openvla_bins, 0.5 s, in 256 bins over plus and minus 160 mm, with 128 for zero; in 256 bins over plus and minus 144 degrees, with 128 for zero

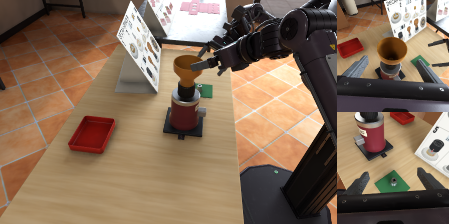R 169 -196 993, -64 77 2, -70 -59 40, 110. L 117 -150 683, -57 2 82, 73 -44 52, 110. Base. Camera 641, 2 -75 -67

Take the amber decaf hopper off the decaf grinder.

128 128 128 128 128 128 255 106 128 156 128 128 128 255 128 128 128
